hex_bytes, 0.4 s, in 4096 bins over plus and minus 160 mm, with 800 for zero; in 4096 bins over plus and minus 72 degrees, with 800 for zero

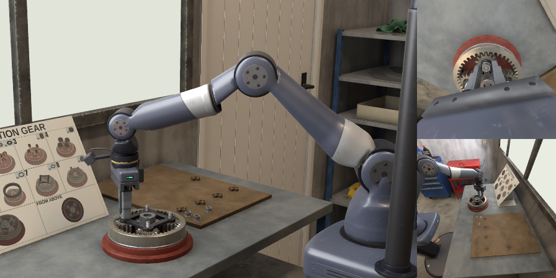R -194 586 1537, 0 100 0, -34 0 94, 27. Base. Camera 673, 1 25 97, 100 -2 0

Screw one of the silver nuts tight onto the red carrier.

8058087FB8047FF25DC10800800800
